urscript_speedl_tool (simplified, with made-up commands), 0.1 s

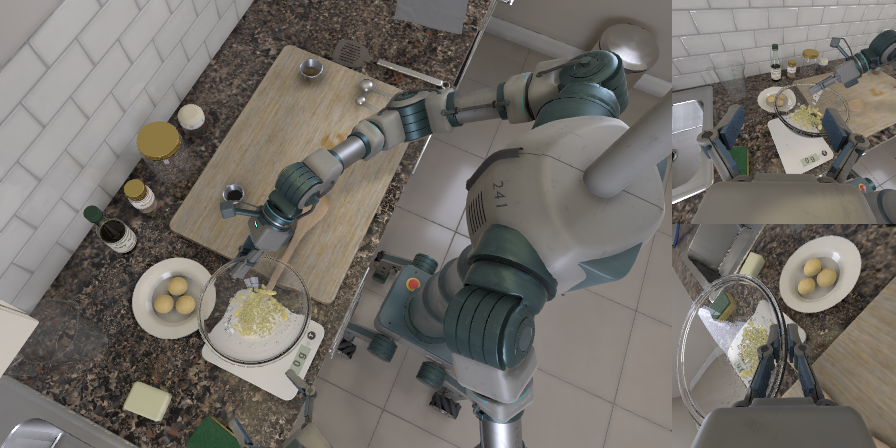R -164 938 273, -56 64 -53, -31 42 85, 8. L -90 795 26, -64 24 73, 75 1 66, 96. Camera 1075, 3 93 37, 100 -3 0

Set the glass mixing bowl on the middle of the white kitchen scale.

right: speedl(in_tool([-0.055, -0.023, 0.161, 0.00, 0.00, 0.00]), a=5)
right: rq_move(255)
left: speedl(in_tool([0.000, 0.000, 0.000, 0.00, 0.00, 0.00]), a=5)
left: rq_move(0)
